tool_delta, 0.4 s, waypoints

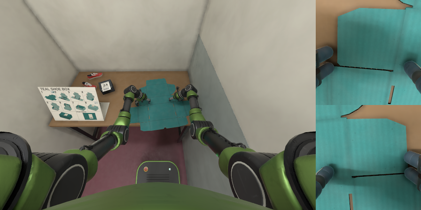R 168 837 600, -5 94 34, 99 0 16, 91, tips 0 -54 145, 12 53 146, -12 55 146. L -137 839 555, -2 99 11, 99 0 16, 91, tips 0 55 145, 12 -53 147, -12 -53 146. Base. Head 0 57. Camera 857, 0 84 54, 100 0 0

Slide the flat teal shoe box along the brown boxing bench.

R427474475497480512498t500500500i500501501m500497501 L453475497499499512499t500498500i500500500m500500500 B500500500
